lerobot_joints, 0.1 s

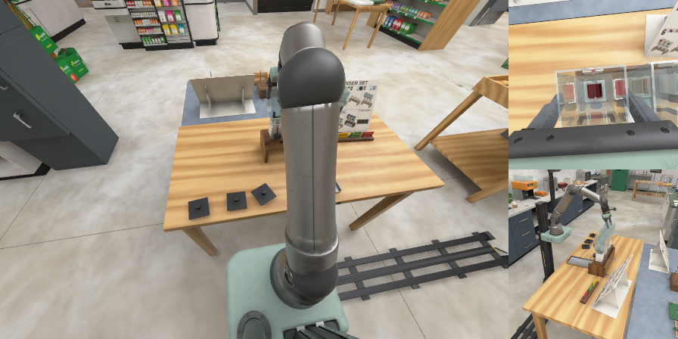R joints -9 28 -25 78 18 58 -19, 670 -80 356, 35 0 -94, 0 -100 0, 90. Torso joints 587. Base. Camera 6 138 740, 59 -10 -80, -16 -99 0
{"j1.pos": -8.6, "j2.pos": 27.5, "j3.pos": -25.0, "j4.pos": 77.7, "j5.pos": 18.0, "j6.pos": 57.9, "j7.pos": -19.0, "grip.pos": 82, "t1.pos": 587.2, "forward.pos": 0.0, "left.pos": 0.0, "turn_left.pos": 0.0}

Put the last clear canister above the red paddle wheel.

{"j1.pos": -8.5, "j2.pos": 27.7, "j3.pos": -24.7, "j4.pos": 79.0, "j5.pos": 18.2, "j6.pos": 56.5, "j7.pos": -19.5, "grip.pos": 72, "t1.pos": 587.3, "forward.pos": 0.0, "left.pos": 0.1, "turn_left.pos": 0.0}
